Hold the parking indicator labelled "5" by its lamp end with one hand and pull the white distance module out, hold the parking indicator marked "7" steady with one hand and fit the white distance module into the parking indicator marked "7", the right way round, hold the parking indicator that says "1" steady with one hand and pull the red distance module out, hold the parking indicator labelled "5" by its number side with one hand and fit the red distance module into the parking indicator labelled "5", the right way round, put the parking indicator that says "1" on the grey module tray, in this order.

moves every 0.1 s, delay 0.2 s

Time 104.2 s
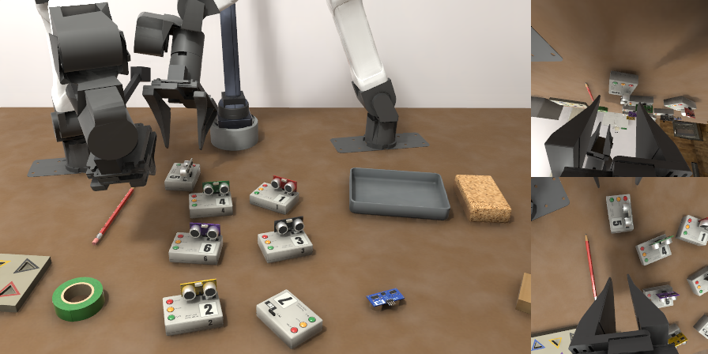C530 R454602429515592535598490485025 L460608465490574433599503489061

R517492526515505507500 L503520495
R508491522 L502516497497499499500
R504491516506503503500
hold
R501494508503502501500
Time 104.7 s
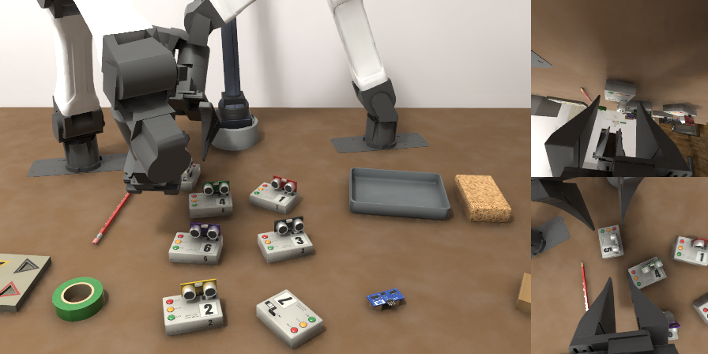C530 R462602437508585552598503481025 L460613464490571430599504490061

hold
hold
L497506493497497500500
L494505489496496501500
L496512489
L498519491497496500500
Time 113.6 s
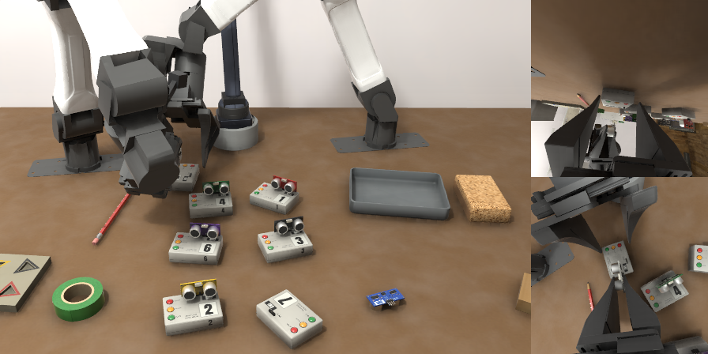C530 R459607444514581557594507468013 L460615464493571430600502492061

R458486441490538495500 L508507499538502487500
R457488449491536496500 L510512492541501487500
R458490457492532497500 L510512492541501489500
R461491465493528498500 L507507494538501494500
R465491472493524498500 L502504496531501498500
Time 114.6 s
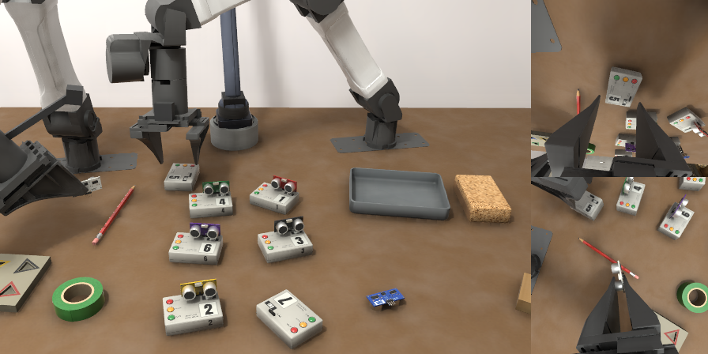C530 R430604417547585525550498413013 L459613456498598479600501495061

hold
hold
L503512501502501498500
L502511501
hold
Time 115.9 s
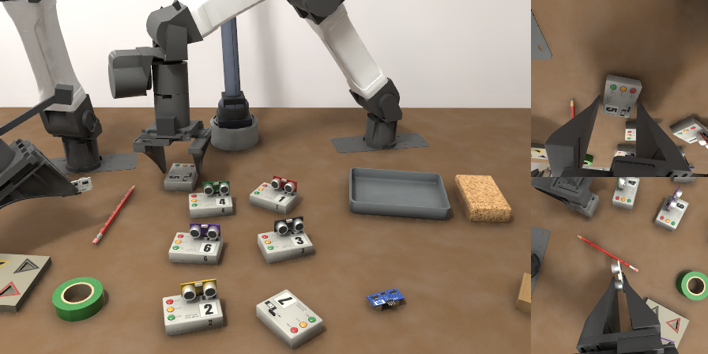C530 R428603416547585522546497411013 L459618457498598482600501494061

hold
L502510501
hold
hold
hold
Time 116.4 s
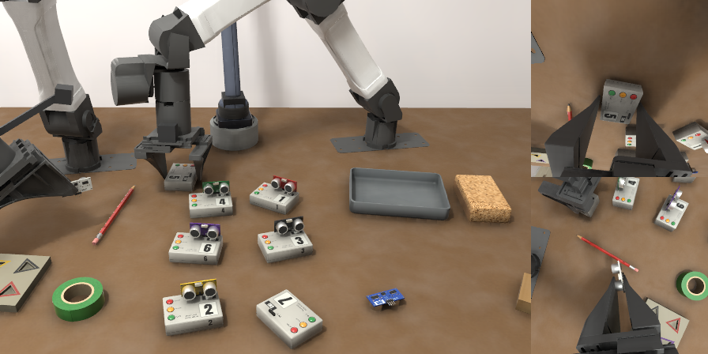C530 R428603416547585522546497411013 L459621457497598482600502494061

L502506501502501499478
hold
hold
hold
hold
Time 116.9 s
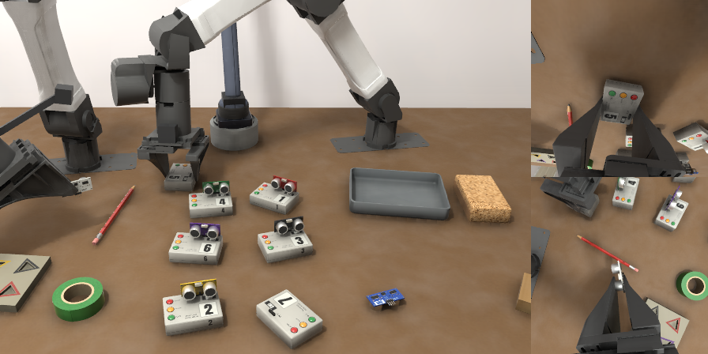C530 R428603416547585522546497411013 L459621457497598482600502494049

hold
L502486501501501500500
L502467502501501501500
L502455502
L499448501500501503500
L496453500499501505500
L497464500499501505500
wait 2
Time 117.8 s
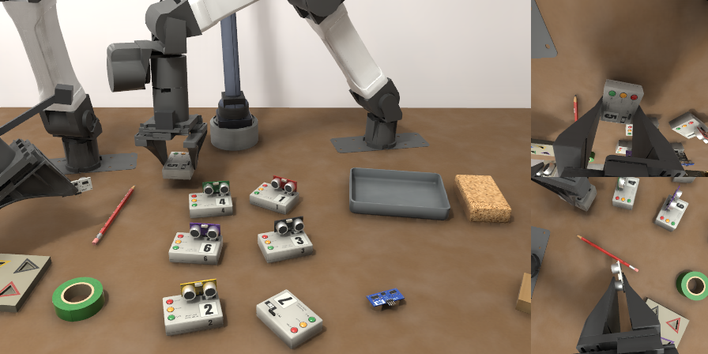C530 R428603416547585522546497411013 L459613457497598482600502494049

hold
hold
L507486499500490505500
L519487497500479505500
L538486496500468506500
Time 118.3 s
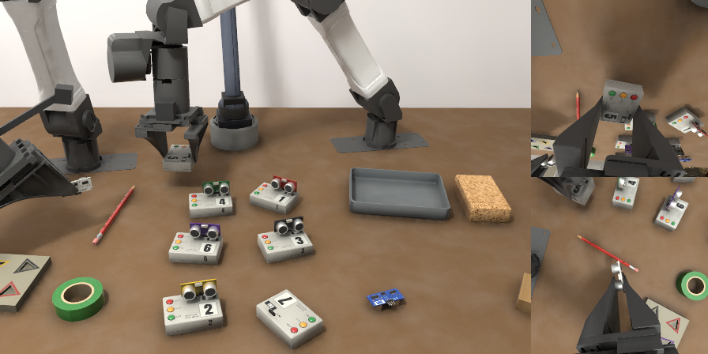C530 R428603416547585522546497411013 L460611457497598482600502494049

L555486495500459505500
L567487495499453506500
L573490497498449506500
L576497501497449505500
L576504505497449504500
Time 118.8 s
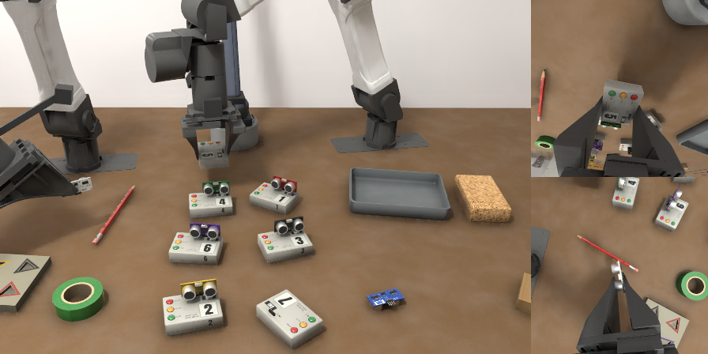C530 R428603416547585522546497411013 L476609457502599483596502527049

L572511507497452503500
L566517509497456503500
L558520510496462502500
L548521509496467502500
L536520508496474502500
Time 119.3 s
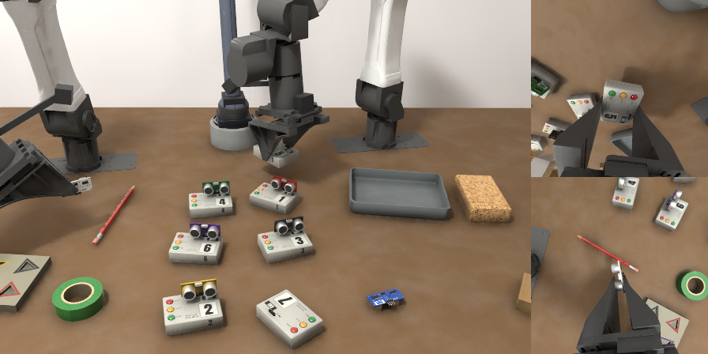C530 R428603416547585522546497411013 L505612462510599487570502571049

L525520505496480502500
L516521503497486501500
L510521502498491500500
L505517500499495499500
L503511498
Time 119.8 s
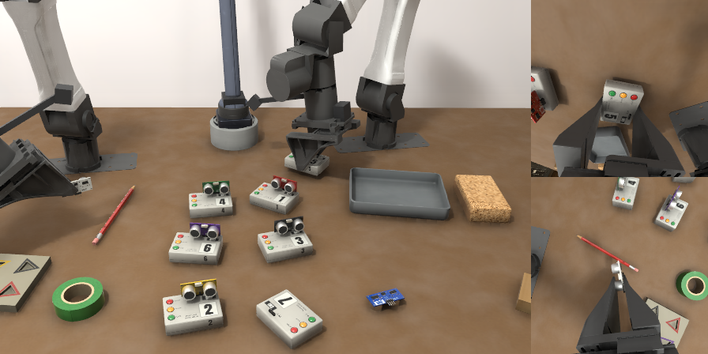C530 R428603416547585522546497411013 L518620468514598490551502586049

hold
hold
L502507497499497499511
hold
hold
L503505497499498499500
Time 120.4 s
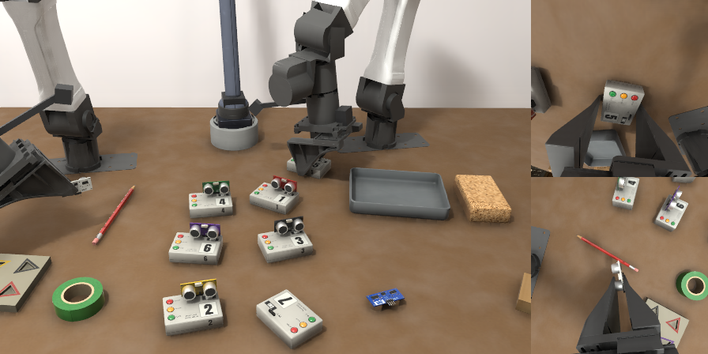C530 R428603416547585522546497411013 L518622468514598490549502587060

L505496498499500499500
L507481499500502498500
L507469499501506499500
L502461497501509502500
L490460489501516506515
L479468479502524508500
L469475469503534510500
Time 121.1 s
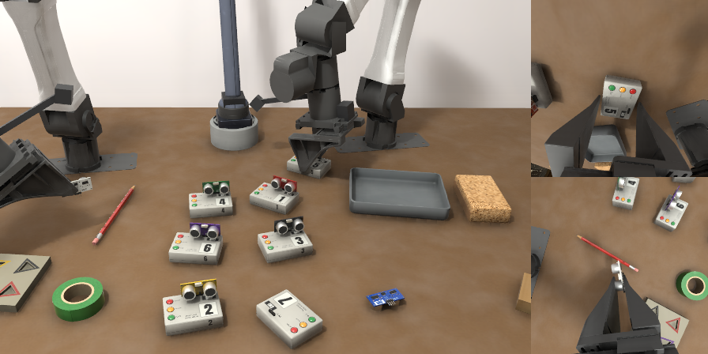C530 R428603416547585522546497411013 L519618468515598490551501586060

L460477458502543511500
L456479447499549513500
L457480436495553514500
L460483429490555515500
L465488425487555514500
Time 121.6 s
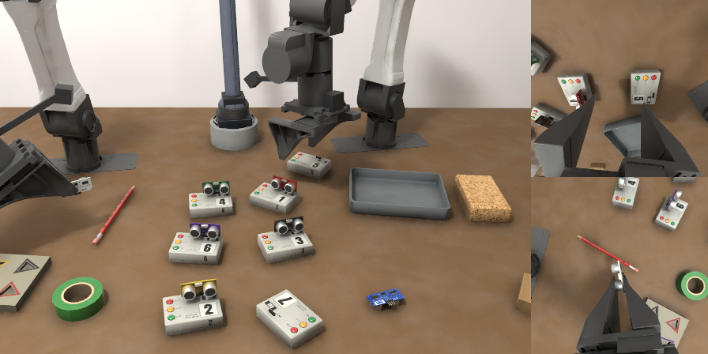C530 R428603416547585522546497411013 L511608457503599489573505568075

L470493422484555512500
L475495419481555510500
L482497413478554508500
L489497409476553507500
L495497405473552505500
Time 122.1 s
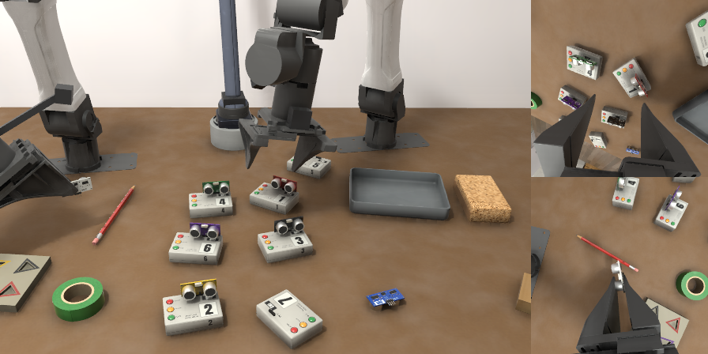C530 R428603416547585522546497411013 L499604432482597482596522520075

L500498403471550503500
L503500405470548501500
L507503408469546499500
L510505413470543498500
L512506420471539497500
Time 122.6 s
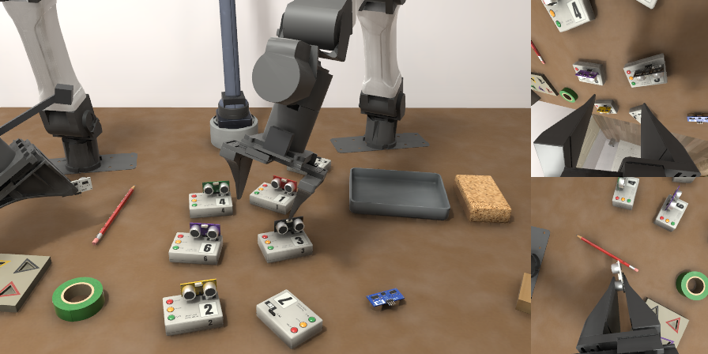C530 R428603416547585522546497411013 L498603400465589470590524464075

L512507429473533497500
L511509439476527497500
L507516454482520498500
L504529471490513499500
L501536485496508499500
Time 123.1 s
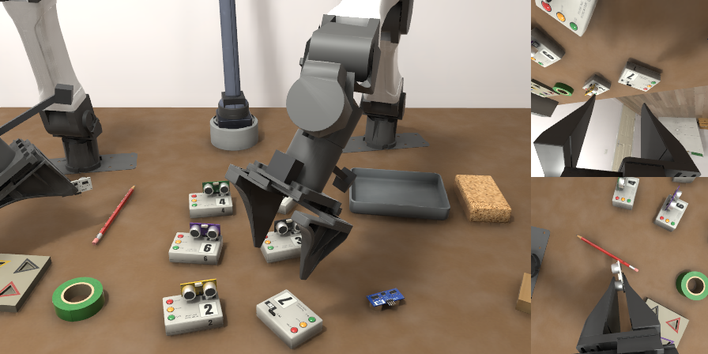C530 R428603416547585522546497411013 L503604374455580460570504429075

L500539494
L500537500502503500500
L502533503
L501525502503502500500
L501519500
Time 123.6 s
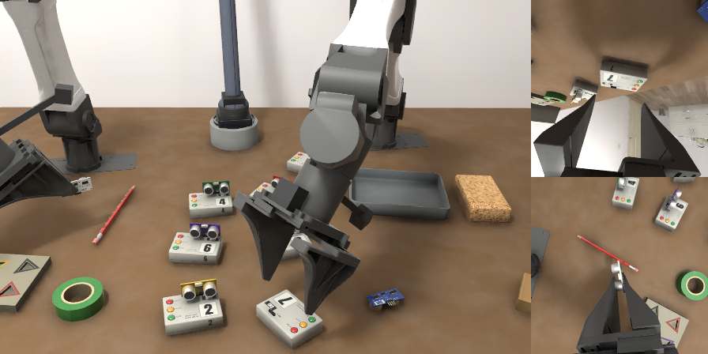C530 R428603416547585522546497411013 L505611368452577458563497423075

L501516500
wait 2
L500513499502502499500
L500511498
L500512497503502498500
L500512496
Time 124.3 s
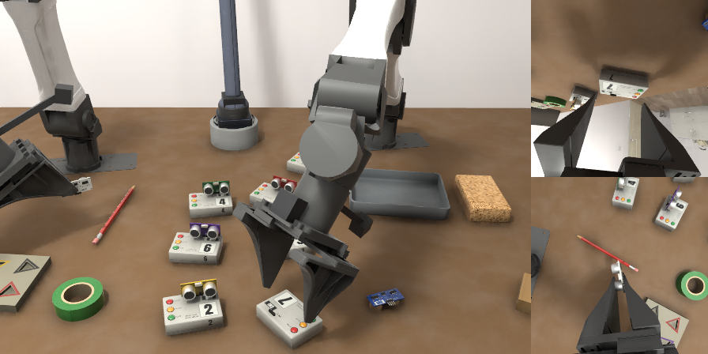C530 R428603416547585522546497411013 L505613368452578459563497422075

L500510497
hold
hold
hold
hold
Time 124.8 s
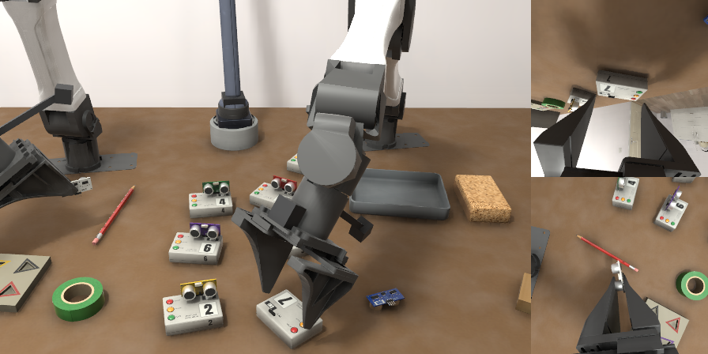C530 R428603416547585522546497411013 L504615367453578460562497422075

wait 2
L500514501503501499500
L500519502504501499500
L500523503505501499500
L500525504
L500525504505501499500
L500523504505501499500
hold
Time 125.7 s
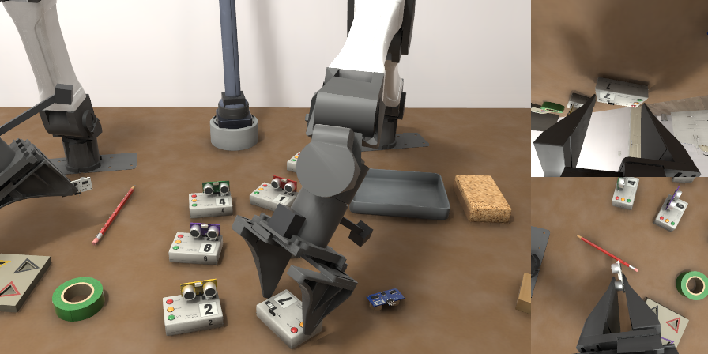C530 R428603416547585522546497411013 L504618368453580462562499422075

L500519503
hold
hold
hold
L500510501502501500483
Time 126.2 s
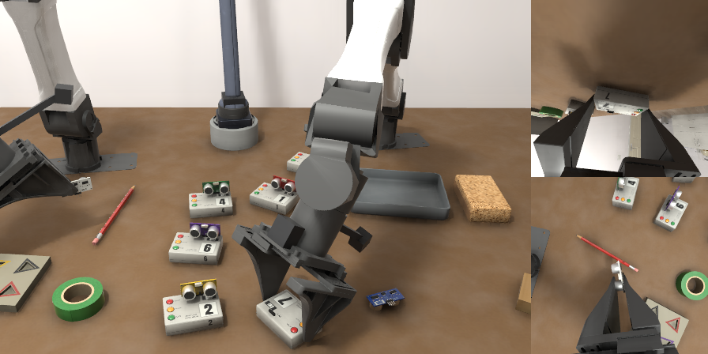C530 R428603416547585522546497411013 L504621368454581463562500422075

hold
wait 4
L501486501501501500500
L502464501499501501500
L502450501498501501500
L501442499
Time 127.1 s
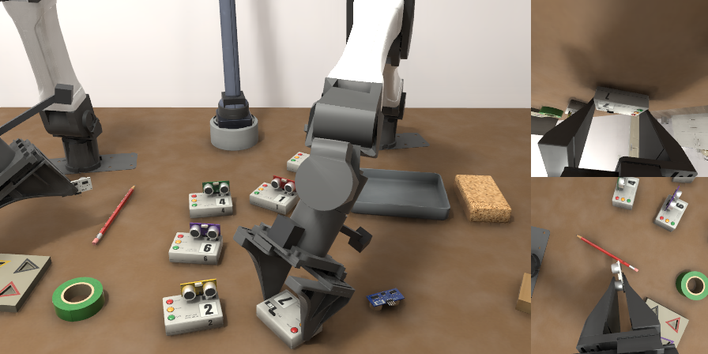C530 R428603416547585522546497411013 L505621368454581463562500422069

L500447497495501502500
L499456496495501502500
L499466497495501502500
hold
hold
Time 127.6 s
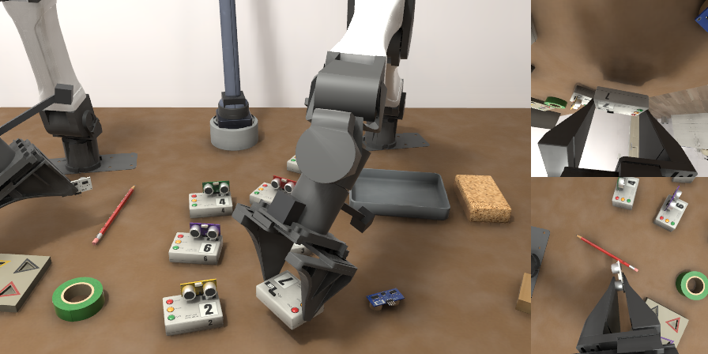C530 R428603416547585522546497411013 L505611368454581463562500422069

L494479509501494501500
L488480520505487500500
L480476531509481499500
L471471542511476499500
L461466553512473500500
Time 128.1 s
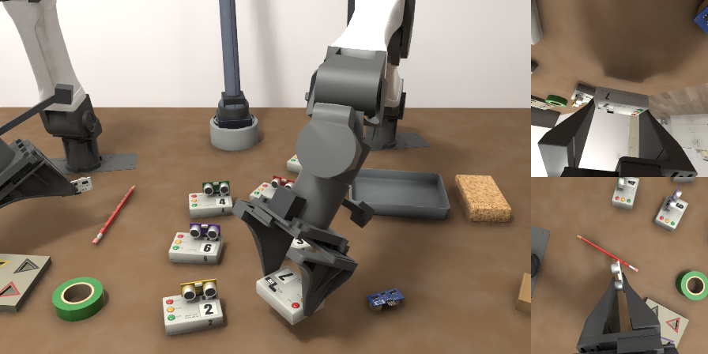C530 R428603416547585522546497411013 L504611369455581464564501423069

L456463561512470500500
L457465566512466500500
L458469569512462499500
L462475573511459498500
L466480576510457497500
